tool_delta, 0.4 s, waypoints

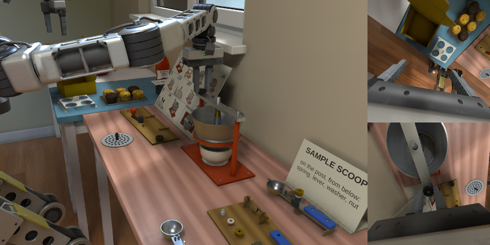R 58 295 952, 0 100 0, -93 0 -37, 24. L -525 195 1404, 0 100 0, 74 0 -67, 110. Base. Camera 494, 0 39 92, 100 -1 0

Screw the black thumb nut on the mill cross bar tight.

R500500494500500502513 L500500500500500500500 B500500500
